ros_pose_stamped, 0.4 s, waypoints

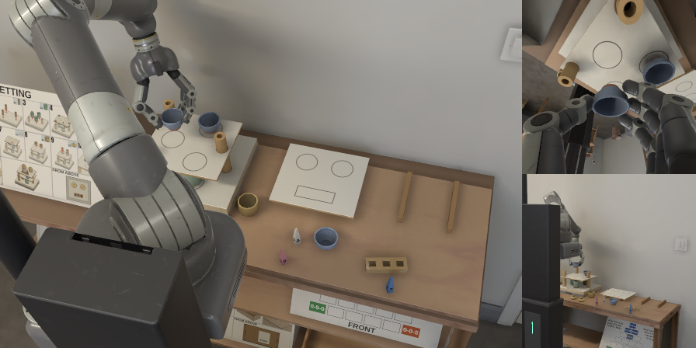R 550 220 244, -32 -26 -91, 62 -78 0, 50, tips 0 -35 176, 30 29 177, 0 38 179, -30 29 177. Camera -404 -336 1302, 60 21 -77, 25 -97 -7
pose: {position: {x: 0.5504, y: 0.2201, z: 0.2437}, orientation: {x: 0.923, y: 0.322, z: -0.199, w: 0.069}}
gripper: {position: 0.0500}
thumb: {thumb_x: 0.0000, thumb_y: -0.0349, thumb_z: 0.1755}
index: {index_x: 0.0303, index_y: 0.0287, index_z: 0.1773}
middle: {middle_x: 0.0000, middle_y: 0.0384, middle_z: 0.1785}
ring: {ring_x: -0.0303, ring_y: 0.0288, ring_z: 0.1770}

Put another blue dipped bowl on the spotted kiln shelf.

pose: {position: {x: 0.5691, y: 0.2436, z: 0.2037}, orientation: {x: 0.924, y: 0.320, z: -0.197, w: 0.066}}
gripper: {position: 0.0356}
thumb: {thumb_x: 0.0000, thumb_y: -0.0333, thumb_z: 0.1749}
index: {index_x: 0.0303, index_y: 0.0315, index_z: 0.1776}
middle: {middle_x: 0.0000, middle_y: 0.0312, middle_z: 0.1777}
ring: {ring_x: -0.0303, ring_y: 0.0308, ring_z: 0.1770}
